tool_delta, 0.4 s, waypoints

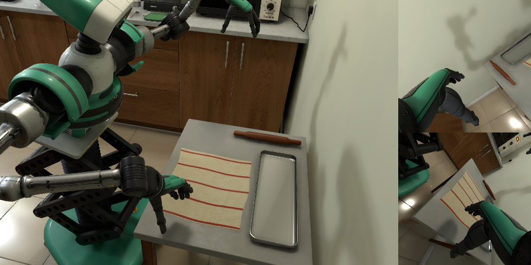R -51 643 543, 27 95 -13, 25 6 97, 96, tips 15 -12 123, 21 106 124, 4 106 125, -13 107 122, -28 104 102. L 158 380 1159, 0 100 0, -96 0 27, 96, tips 15 12 123, 21 -106 124, 4 -106 125, -13 -107 122, -28 -104 102. Base. Camera 1505, 2 59 81, 100 -3 0

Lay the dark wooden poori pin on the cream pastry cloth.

R551498455484534500500t500500500r500500500 L500500500 B500500500
